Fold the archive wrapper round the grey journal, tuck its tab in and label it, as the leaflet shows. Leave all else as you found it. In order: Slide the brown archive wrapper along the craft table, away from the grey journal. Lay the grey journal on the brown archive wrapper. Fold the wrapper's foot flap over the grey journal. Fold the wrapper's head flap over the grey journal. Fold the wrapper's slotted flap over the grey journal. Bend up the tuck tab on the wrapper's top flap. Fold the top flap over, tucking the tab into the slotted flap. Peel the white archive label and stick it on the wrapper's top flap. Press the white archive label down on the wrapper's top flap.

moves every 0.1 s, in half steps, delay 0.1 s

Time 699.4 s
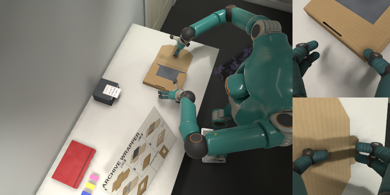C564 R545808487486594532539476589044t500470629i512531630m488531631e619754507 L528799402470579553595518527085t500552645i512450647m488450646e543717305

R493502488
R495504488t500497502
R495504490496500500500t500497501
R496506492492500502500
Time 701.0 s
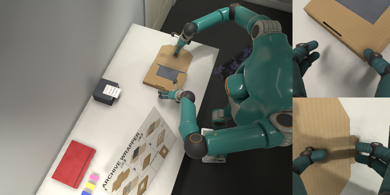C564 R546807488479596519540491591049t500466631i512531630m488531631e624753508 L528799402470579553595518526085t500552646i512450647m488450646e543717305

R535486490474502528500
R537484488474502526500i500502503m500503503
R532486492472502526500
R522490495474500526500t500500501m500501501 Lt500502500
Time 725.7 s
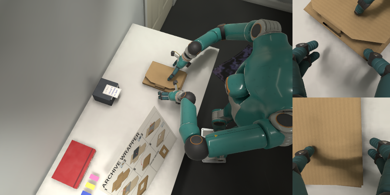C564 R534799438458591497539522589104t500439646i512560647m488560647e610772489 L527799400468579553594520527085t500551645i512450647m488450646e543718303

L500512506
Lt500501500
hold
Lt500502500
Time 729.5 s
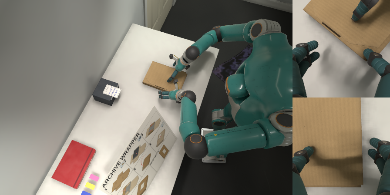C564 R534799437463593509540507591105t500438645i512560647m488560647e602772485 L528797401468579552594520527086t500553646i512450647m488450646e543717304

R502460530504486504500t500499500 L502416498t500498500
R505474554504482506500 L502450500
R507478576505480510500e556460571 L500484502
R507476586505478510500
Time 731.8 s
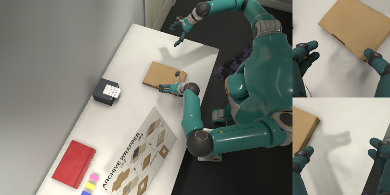C564 R537776485443582495491500600105t500438645i512560647m488560647e640742514 L528780401467579552594521527086t500552646i512450647m488450646e543703303

B517500490
R498502500 B533499481
B544498475
B545498475
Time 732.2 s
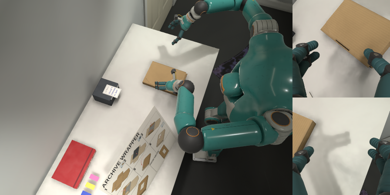C564 R533775490442582497495500600105t500438645i512560647m488560647e637742514 L520780406469579553595522524086t500552646i512450647m488450646e534703307

L500500500 B537499480
B521499488
hold
hold
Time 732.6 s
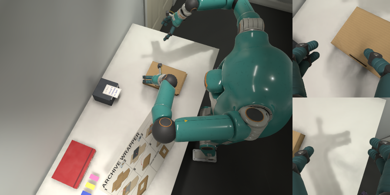C564 R524776498443582500500500600105t500438645i512560647m488560647e629742516 L507780415472579555596521519086t500552646i512450647m488450646e514703315

hold
hold
hold
hold
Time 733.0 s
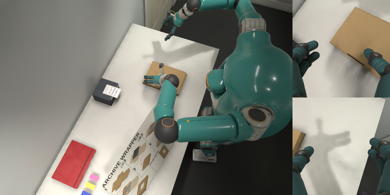C564 R525776497443582500500500600105t500438645i512560647m488560647e630742516 L508780414472579555596521519086t500552646i512450647m488450646e515703315

hold
Lm500499500
Lt500503501i500496501m500496501
Lt500511501i500489501m500489501
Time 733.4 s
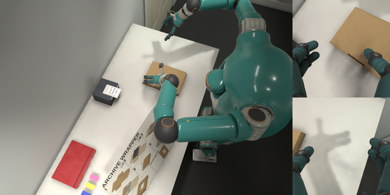C564 R525776497443582500500500600105t500438645i512560647m488560647e630742516 L508780414472579555596521519086t500552646i512449647m488449647e515703315

Lt500516501i500486501m500486501
Lt500518499i500486500m500485500
Lt500513498i500488499m500488499
Lt500506499i500491499m500491499
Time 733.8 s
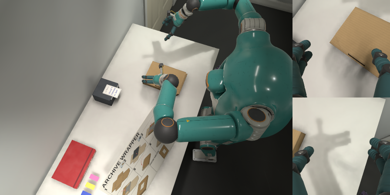C564 R525776497443582500500500600105t500438645i512560647m488560647e630742516 L508780414472579555596521519121t500571646i512433648m488433647e515703315

Lt500503499
Lt500501500
Lt500498500i500501500m500501500
L491500497496502501500t500494502i500505501m500505501
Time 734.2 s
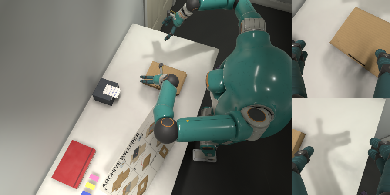C564 R525776497443582500500500600105t500438645i512560647m488560647e630742516 L508780414472579555596521519126t500575645i512426647m488426647e515703315

L485498494492504503500t500497500i500503500m500503500
L481494495490506503500t500496501i500503501m500503501
L479496493490506503500t500488503i500509503m500509503
L477496493492506503500t500497499i500504499m500504499
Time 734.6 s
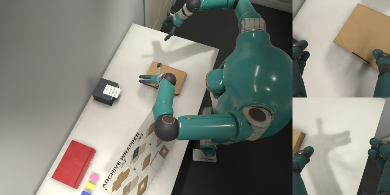C564 R525776497443582500500500600105t500438645i512560647m488560647e630742516 L505779413472581551596524514122t500570647i512430647m488430647e515699316

L477496493492506503500i500501498
L474494492490504503500t500502498i500499498m500499498
L474494492490504503500t500499499i500503499m500503499
L474494492492506503500t500497500m500504500
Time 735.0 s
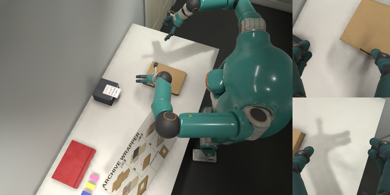C564 R525776497443582500500500600105t500438645i512560647m488560647e630742516 L499778411472584547596527509115t500566646i512434647m488435647e516695318

L474496492492506503500t500496500i500505500m500505500
L472496490490504503500t500496500i500504500m500504500e503480510
L470494490490504503500i500505500m500505500e504480512
L471494492492506503500t500498500i500505500m500505500
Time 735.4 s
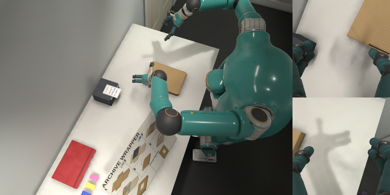C564 R525776497443582500500500600105t500438645i512560647m488560647e630742516 L493777409472586542595530503104t500562646i512440647m488441647e516691319

L470494490492506503500t500498500i500505500m500505500
L468494489490504503500t500497500i500504500m500504500
L468494491490504503500t500493500i500505500m500505500
L470496490490506503500t500498500i500503500m500503500
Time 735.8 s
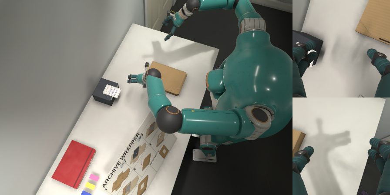C564 R525776497443582500500500600105t500438645i512560647m488560647e630742517 L486776407471588538595532497095t500558646i512446647m488446647e517689320

L470494490492506503500t500490501i500509501m500509501
L468494491492504503500t500497500i500505500m500505500
L468494491490504503500t500494499i500505500m500505500
L470496490490506503500t500501500i500501500m500501500
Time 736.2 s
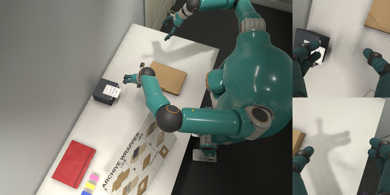C564 R525776497443582500500500600105t500438645i512560647m488560647e630742517 L479775405470589533594534491081t500551646i512453647m488453647e517689321

L468494491492506503500t500492500i500507500m500507500
L470494488492504503500t500497500i500504500m500504500
L470494490492504503500t500493500i500505500m500505500
L470494490490506503500t500498500i500503500m500503500
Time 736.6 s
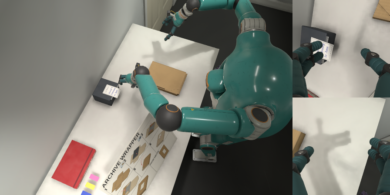C564 R525776497443582500500500600105t500438645i512560647m488560647e630742517 L473774402470591529592536486072t500546646i512457647m488458647e517690322

L470496490490506503500t500494500i500505500m500505500
L471496492490506503500t500500499i500503500m500503500
L472496492492504503500t500491499i500508499m500508499
L474494492492504503500t500495500i500505500m500505500
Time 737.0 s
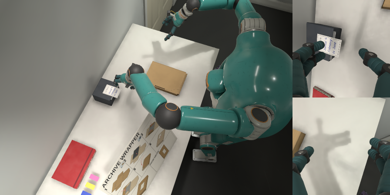C564 R525776497443582500500500600105t500438645i512560647m488560647e630742517 L466773400469592524591536479064t500543646i512462647m488462647e516691324

L474494492492506503500t500495500i500505500m500505500
L474496492490506503500t500495500i500503500m500503500
L476496491491504505500t500497500
L476496491493504505500t500488498i500509499m500509499
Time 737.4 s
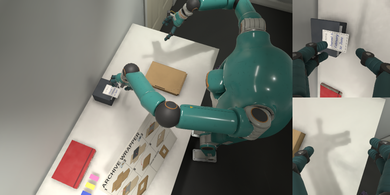C564 R525776497443582500500500600105t500438645i512560647m488560647e630742517 L461772398467593519589537473051t500535646i512467647m488467647e516692326

L477496493492506503500t500495500i500505500m500505500
L481498495490506503500t500495500i500505500m500505500
L485498496490504503500t500496500i500503500m500503500
L490496498t500489497i500508498m500509498
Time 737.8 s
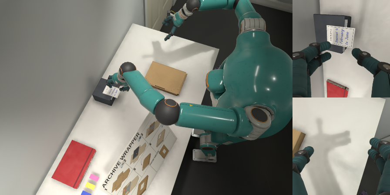C564 R525776497443582500500500600105t500438645i512560647m488560647e630742517 L456771397465593515587538467038t500528645i512473646m488473646e516693329

L496498499t500498500i500502500m500502500
Lt500503501i500498501m500498501
hold
L502504500t500502501i500498501m500498501
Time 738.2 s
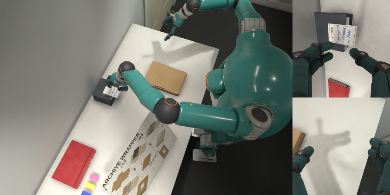C564 R525776497443582500500500600105t500438645i512560647m488560647e630742517 L455770396465593514586538466033t500525645i512475646m488476646e516693330

L505520503
L507540507i500501500m500501500e498512512
L509552509500498500500t500496499i500504499m500504499
L509550507t500499500i500501500m500501500
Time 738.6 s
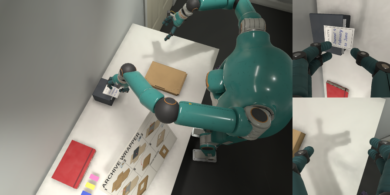C564 R525776497443582500500500600105t500438645i512560647m488560647e630743517 L456777397465593513586537466034t500526646i512475647m488475647e516695331

L507546503500498500500t500496499i500503499m500503499
L502544502t500501500i500501500m500501500
L498538500t500497499i500503499m500503499
L496530503t500500501i500500501m500500501
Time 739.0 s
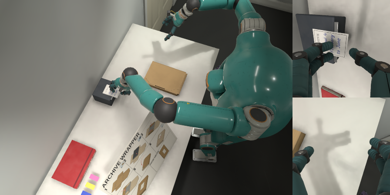C564 R525776497443582500500500600105t500438645i512560647m488560647e630742517 L457787398465593513587537467029t500524645i512477646m488478646e515700334

L498516502m500499500
L500506500
hold
hold
L492500503
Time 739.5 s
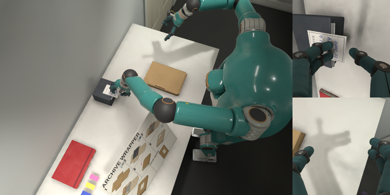C564 R525776497443582500500500600105t500438645i512560647m488560647e630742517 L457790398465593513587537467029t500524646i512477647m488477646e515703335

L485502506i500500499
L483504509
L485504506t500498500i500503500m500503501
Lt500496499i500503500m500502500
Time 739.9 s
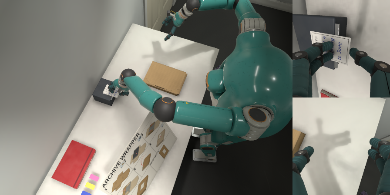C564 R525776497443582500500500600105t500438645i512560647m488560647e630743517 L454790399465593513587537467029t500524646i512477646m488477646e515705337

L500498500t500493498i500506499m500504499
L502496500t500499500i500501500m500501500
L504496499t500497499i500502499m500503499
L506498499t500499501i500502501m500502501
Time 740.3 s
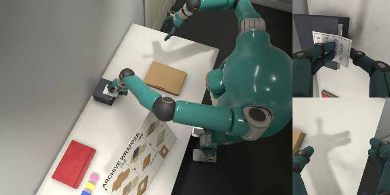C564 R525776497443582500500500600105t500438645i512560647m488560647e630743517 L453790400465593513587537467021t500519645i512481646m488480646e515706337

L504498497t500496500i500504500m500504500
L504498497t500497501m500504501
L504498497t500496500i500505500m500505500
L504498497t500496500i500505500m500505500
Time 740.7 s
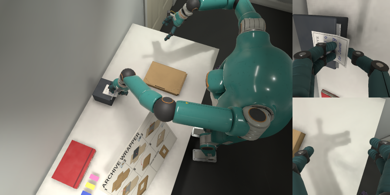C564 R525776497443582500500500600105t500438645i512560647m488560647e630743517 L455789399465593513587537467015t500516645i512484646m488483647e515705336

L504498499t500495500m500506500
L502498500t500496500i500505500m500505500
Lt500496500i500505500m500505500
Lt500495500i500505500m500501499
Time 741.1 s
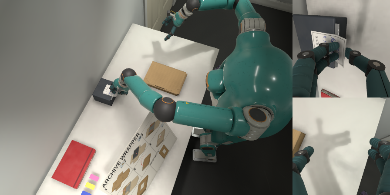C564 R525776497443582500500500600105t500438645i512560647m488560647e630743517 L455789399465593513587538467005t500511645i512489647m488489647e515704336

L500500500t500497499i500502499m500503499
Lt500494497i500505497m500506497
Lt500491495i500508496m500510496
hold
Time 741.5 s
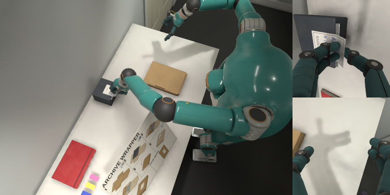C564 R525776497443582500500500600105t500438645i512560647m488560647e630743517 L455789399465593513587538467001t500508645i512490647m488490647e515704336

Li500509496m500510496
hold
hold
L502496500
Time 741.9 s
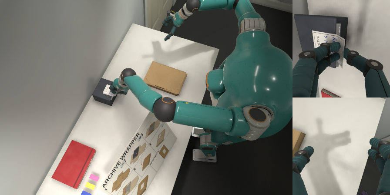C564 R525776497443582500500500600105t500438645i512560647m488560647e630743517 L455789399465593513587538467000t500507644i512491646m488491646e515704336

L500490500m500509497
L498484500i500508497
L496480501
L490474503m500506498
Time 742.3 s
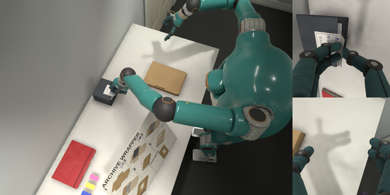C564 R525776497443582500500500600105t500438645i512560647m488560647e630743517 L455787399465593513587537467000t500506643i512493645m488494646e515703336

L485470506t500496498i500505498m500504498
L483464509t500497499i500504499m500503499
L481458507
L479452507
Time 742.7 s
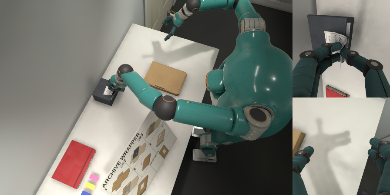C564 R525776497443582500500500600105t500438645i512560647m488560647e630743517 L452780400465593513587537467000t500506644i512493646m488494646e515701337

L479448507
L483448507
L485456506
L491474505
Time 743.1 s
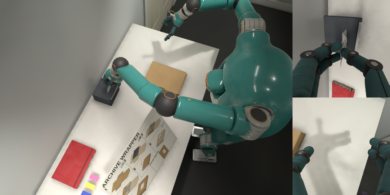C564 R525776497443582500500500600105t500438645i512560647m488560647e630742517 L447769402465593513587537467000t500507644i512493646m488494646e516698340

hold
L500500498
hold
L504500501
